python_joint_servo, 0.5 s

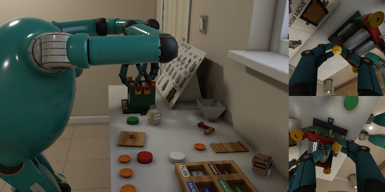R joints 101 45 -64 115 -88 96 90, 399 -39 953, 3 1 -100, -100 -3 -3, 19, tips 0 -21 145, 12 13 146, -12 16 147. L joints 108 38 -72 81 -85 93 -89, 522 26 953, -3 -1 -100, -91 -42 3, 19, tips 0 20 145, 12 -17 146, -12 -15 145. Torso joints 436. Base. Camera -103 -1102 1284, 45 84 -32, 89 -46 2
right.servo_j([1.771, 0.791, -1.118, 2.008, -1.532, 1.681, 1.569])
right.gripper.move(0.019)
right.move_thumb(0.000, -0.021, 0.145)
right.move_index(0.012, 0.013, 0.146)
right.move_middle(-0.012, 0.016, 0.147)
left.servo_j([1.884, 0.664, -1.250, 1.415, -1.475, 1.627, -1.546])
left.gripper.move(0.019)
left.move_thumb(0.000, 0.020, 0.145)
left.move_index(0.012, -0.017, 0.146)
left.move_middle(-0.012, -0.015, 0.145)
torso.move(0.436)
base.move(0.000, 0.000, 0.000)

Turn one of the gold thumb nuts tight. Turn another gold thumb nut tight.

right.servo_j([1.771, 0.791, -1.118, 2.011, -1.535, 1.682, 1.539])
right.gripper.move(0.034)
right.move_thumb(0.000, -0.026, 0.146)
right.move_index(0.012, 0.025, 0.146)
right.move_middle(-0.012, 0.024, 0.147)
left.servo_j([1.885, 0.663, -1.251, 1.411, -1.474, 1.628, -1.515])
left.gripper.move(0.028)
left.move_thumb(0.000, 0.023, 0.145)
left.move_index(0.012, -0.021, 0.146)
left.move_middle(-0.012, -0.022, 0.146)
